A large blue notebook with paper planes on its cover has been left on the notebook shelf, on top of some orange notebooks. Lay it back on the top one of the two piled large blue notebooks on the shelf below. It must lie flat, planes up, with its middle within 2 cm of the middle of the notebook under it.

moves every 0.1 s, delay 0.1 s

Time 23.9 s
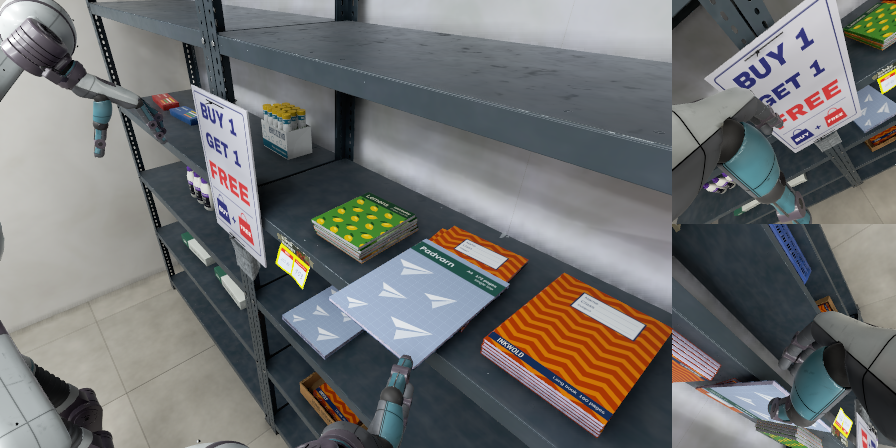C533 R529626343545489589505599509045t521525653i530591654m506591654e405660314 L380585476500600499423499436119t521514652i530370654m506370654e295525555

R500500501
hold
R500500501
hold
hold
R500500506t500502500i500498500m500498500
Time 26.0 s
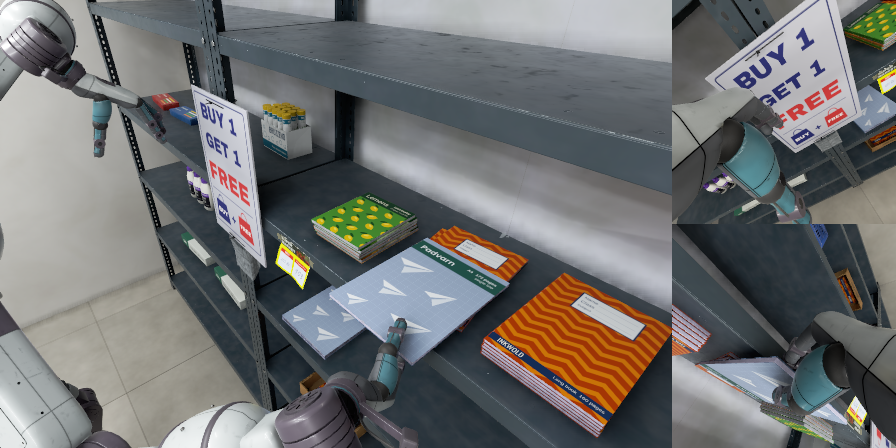C533 R531625365544475587511597522014t521543653i530576655m506578655e405669326 L380585476500600499423499436119t521514652i530370654m506370654e295525556

R499485499509500496500t500505500
R497477498506500497500t500504500
R495474496t500505498i500493498m500496499
R495477496t502520492i500483494m500491496
R497485498501500499500t504533485i500474490m501486494
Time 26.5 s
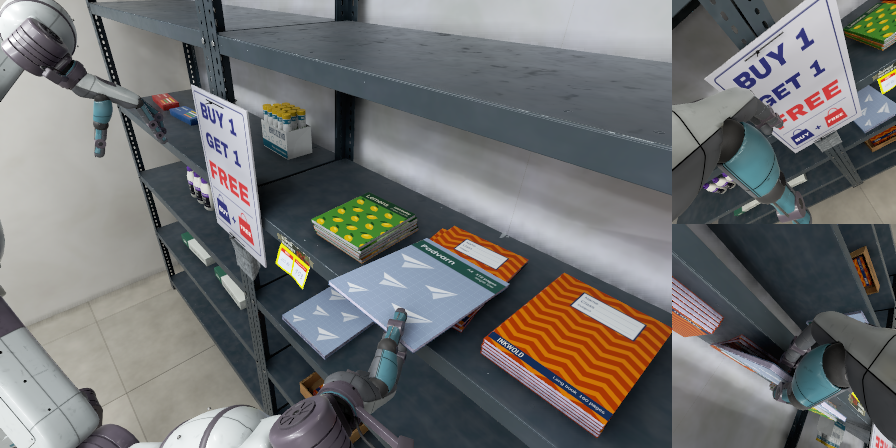C533 R530617364542463583516593533014t521546654i530580656m506580655e406671330 L380585476500600499423499436119t521514652i530370654m506370654e295525555

Rt504534484i499472489m501486494
R500500501t504530486m501486495
hold
R499499500502500499500
hold
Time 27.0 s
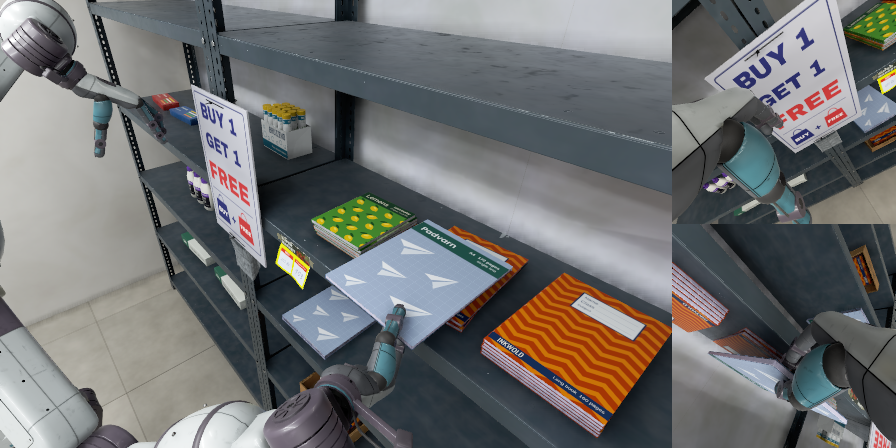C533 R530614364542463583516593533005t521551652i528576654m506576654e407670329 L380585476500600499423499436119t521514652i530370654m506370654e295525556

R499499500
hold
hold
R501499500
hold
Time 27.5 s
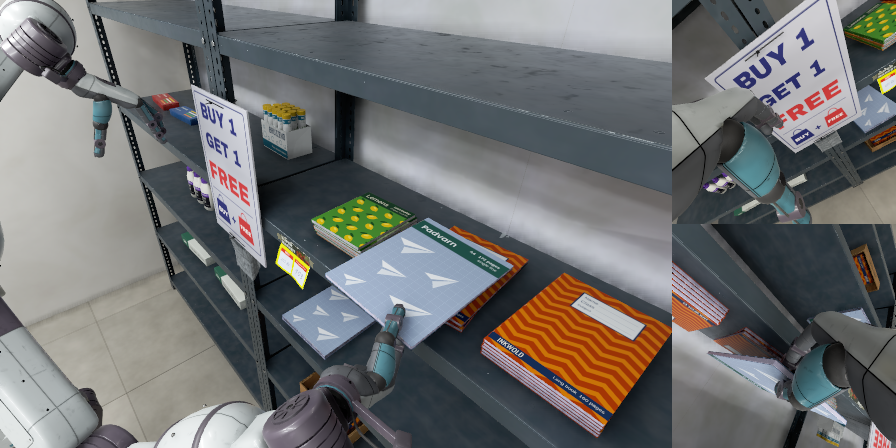C533 R529614364542463583517593533005t521551652i528576654m506576654e406670329 L380585476500600499423499436119t521514652i530370654m506370654e295525555

hold
hold
R488504493502500499500
R476508485503501498500
R463514477505501497500
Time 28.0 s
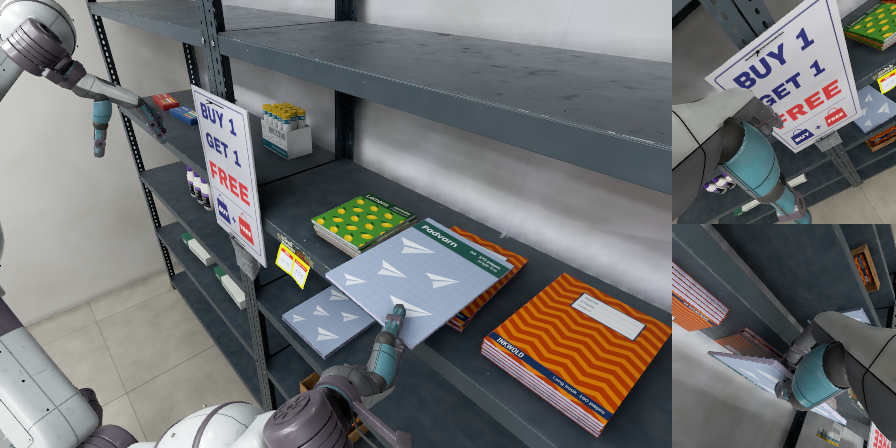C533 R528614363542462583517593533005t521551652i528576654m506576655e406670329 L380585476500600499423499436119t521514652i530370654m506370654e295525555

R456514473506501497500
R452516470506500497500
R452516470505500497500
R452517470506500497500
R452518471506501496500
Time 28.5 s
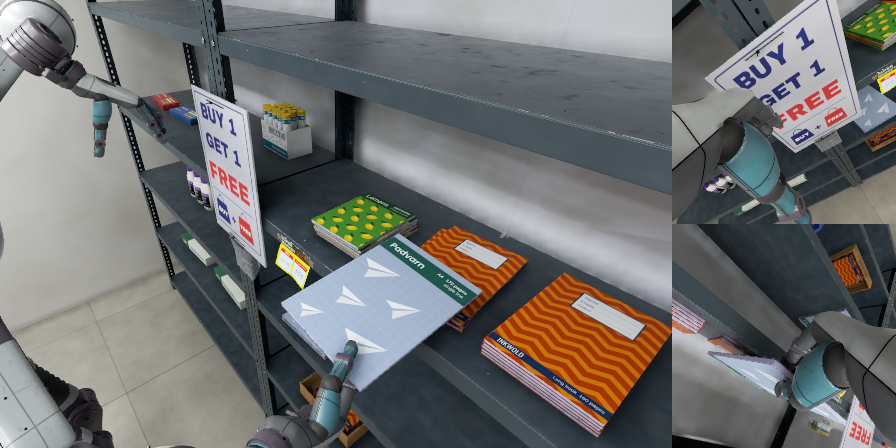C533 R507622349542456579521590539005t521551652i528576654m506576654e388684329 L380585476500600499423499436119t521514652i530370654m506370654e295526556

R452517471506501496500
R452517471505500497500
R454519473504500498500e466516505
R457524478e466514505
R464531490497498501500e467511502
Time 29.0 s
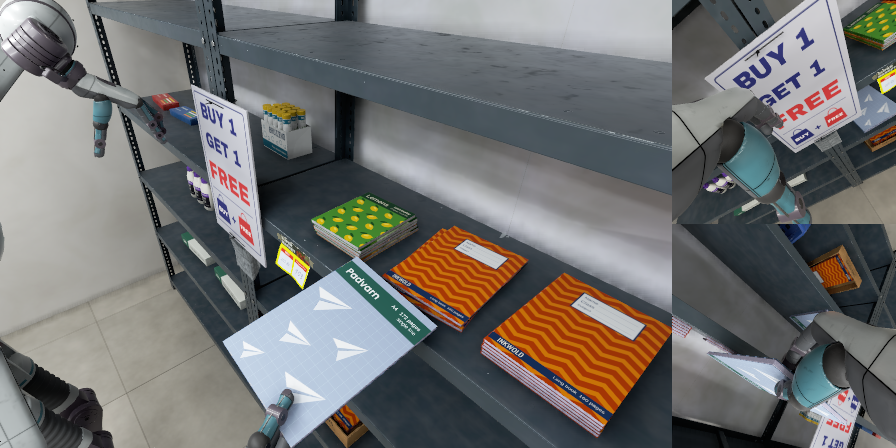C533 R484631334542450575524586544005t521551652i528576654m506576654e369694331 L380585476500600499423499436119t521514652i530370654m506370654e295526556

R470537501492497503500e465507495
R478541514490497505500e459502483
R485542524490497505500e461501485
R493538535492497504500e474504499
R499534542495498502500e485509515
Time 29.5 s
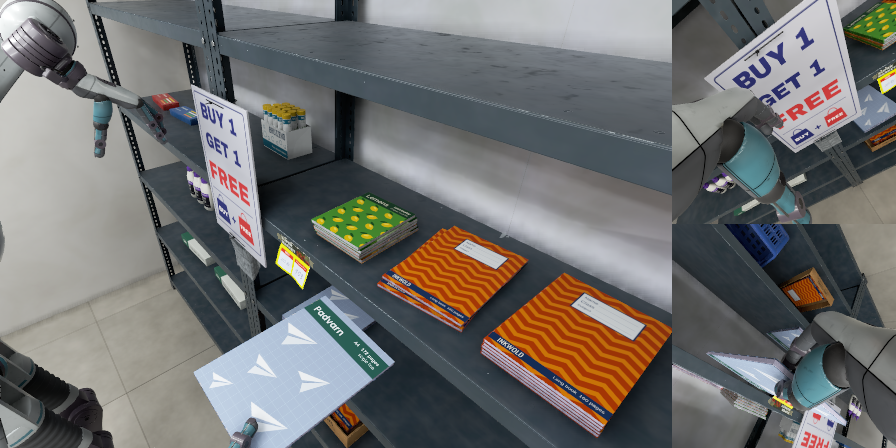C533 R470650337543463582517593533005t522551652i528576654m506576654e349697326 L380586476500600499423499436119t521514652i530370654m506370654e295526556

R502533547496498502500e489511521
R503533548497499502500e491511523
R504531548497499502500e492510524
R503532548497499501500e492510524
R503531548497499501500e493509523
